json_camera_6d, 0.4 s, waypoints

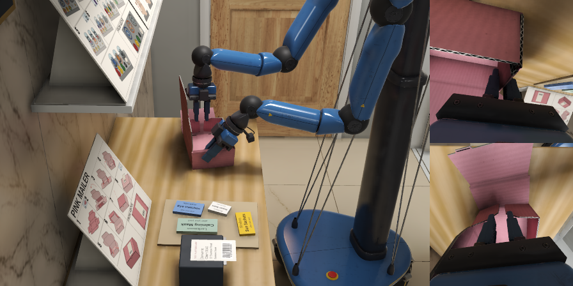R -48 -93 2002, -3 91 41, 98 -5 19, 26. L -28 42 1831, -64 70 32, 17 54 -82, 15. Base. Camera 1061, 1 -85 -53
{"right": {"position": [-0.048, -0.093, 2.002], "rotation": [-0.192, -0.404, 0.894, 0.981, -0.054, 0.186], "gripper": 0.026}, "left": {"position": [-0.028, 0.042, 1.831], "rotation": [0.746, 0.476, 0.466, 0.172, 0.539, -0.825], "gripper": 0.015}, "base": [0.000, 0.000, 0.000]}

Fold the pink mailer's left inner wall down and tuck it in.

{"right": {"position": [-0.046, -0.086, 2.006], "rotation": [-0.186, -0.404, 0.896, 0.982, -0.057, 0.178], "gripper": 0.026}, "left": {"position": [-0.028, 0.065, 1.843], "rotation": [0.750, 0.471, 0.464, 0.183, 0.527, -0.830], "gripper": 0.010}, "base": [0.000, 0.000, -0.001]}
